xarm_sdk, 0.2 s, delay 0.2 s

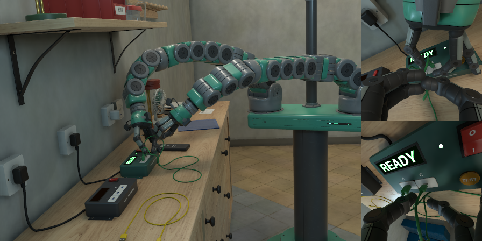R 813 -471 871, 37 38 -85, -93 15 -34, 53, tips 0 -16 145, 12 95 136, -12 15 146. L 806 -430 918, 40 -68 -62, -88 -9 -47, 0, tips 0 7 130, 12 -3 130, -12 -2 132. Camera 1986 241 1279, -88 -42 -22, -42 91 -8
right.set_servo_cartesian([812.5, -471.4, 871.2, -158.2, 23.9, -90.1])
right.set_gripper_position(360)
right.move_thumb(0.0, -15.7, 145.4)
right.move_index(11.5, 94.7, 135.9)
right.move_middle(-11.5, 15.0, 146.5)
left.set_servo_cartesian([805.6, -429.9, 918.3, -142.8, -39.3, -110.0])
left.set_gripper_position(0)
left.move_thumb(0.0, 7.4, 129.9)
left.move_index(11.5, -3.1, 129.7)
left.move_middle(-11.5, -2.4, 131.7)

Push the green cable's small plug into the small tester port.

right.set_servo_cartesian([812.0, -473.3, 873.9, -162.6, 14.6, -91.1])
right.set_gripper_position(341)
right.move_thumb(0.0, -15.4, 145.4)
right.move_index(11.5, 89.0, 139.8)
right.move_middle(-11.5, 15.4, 146.5)
left.set_servo_cartesian([805.6, -429.7, 918.3, -142.8, -39.3, -109.9])
left.move_thumb(0.0, 4.6, 128.1)
left.move_index(11.5, -2.4, 129.3)
left.move_middle(-11.5, 1.6, 129.5)
